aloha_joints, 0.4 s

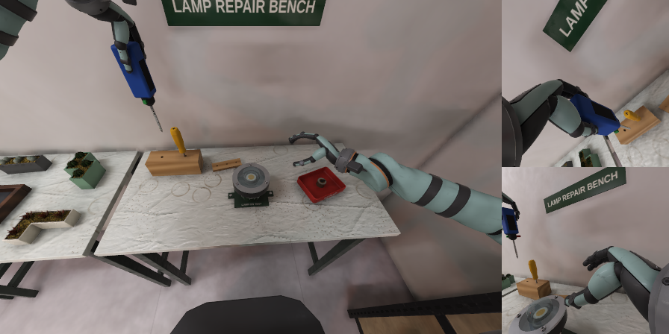R joints 34 76 -36 120 -136 5 -96, 502 -164 199, 17 88 -44, 93 0 36, 63, tips 13 2 105, 18 77 105, 3 77 105. L joints 98 55 -42 83 108 -127 86, 596 213 402, 2 8 -100, -100 -5 -2, 35, tips 5 -13 104, 20 -59 106, 4 -62 106. Torso joints 233. Base. Head -4 40. Camera 150 -7 535, 67 -6 -74, -8 -100 1
[1.705, 0.959, -0.732, 1.446, 1.884, -2.222, 1.509, 0.44, 0.005, -0.013, 0.104, 0.020, -0.059, 0.106, 0.004, -0.062, 0.106, 0.585, 1.319, -0.632, 2.093, -2.376, 0.087, -1.676, 0.78, 0.013, 0.002, 0.105, 0.018, 0.077, 0.105, 0.003, 0.077, 0.105, 0.233, 0.000, 0.000, 0.000, -0.077, 0.700]

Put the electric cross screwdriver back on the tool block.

[1.535, 0.986, -0.637, 1.381, 1.683, -2.028, 1.209, 0.25, 0.013, -0.049, 0.093, 0.017, -0.037, 0.097, 0.003, -0.048, 0.101, 0.583, 1.320, -0.631, 2.093, -2.376, 0.086, -1.675, 0.78, 0.013, 0.001, 0.105, 0.018, 0.078, 0.105, 0.003, 0.077, 0.105, 0.233, 0.000, 0.000, 0.000, -0.075, 0.699]
